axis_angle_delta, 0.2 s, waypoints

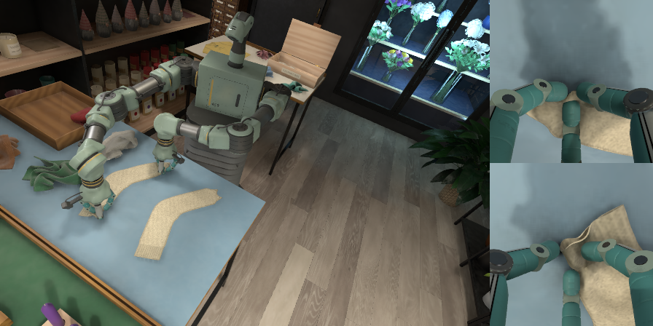R 644 -284 15, 0 0 -100, -81 -59 0, 26, tips 0 -22 146, 17 10 145, -19 11 146. L 372 -164 12, 0 0 -100, 100 7 0, 9, tips 0 14 144, 12 -6 144, -9 -5 143. Base. Camera 1153 143 857, -75 1 -66, -18 96 21

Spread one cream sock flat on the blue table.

right position: -0.1 0.0 -0.4; rotation: -0.06 0.78 -0.62 0.4; gripper: 1.1; thumb: 0.0 0.7 -0.3; index: -0.8 -0.5 -0.4; middle: 0.9 -0.5 -0.4
left position: 0.0 0.0 -0.3; rotation: -0.39 0.91 -0.14 0.4; gripper: 1.6; thumb: 0.0 0.2 0.1; index: 0.2 -0.1 0.1; middle: -0.4 -0.2 0.2
base: 0.0 0.0 0.0
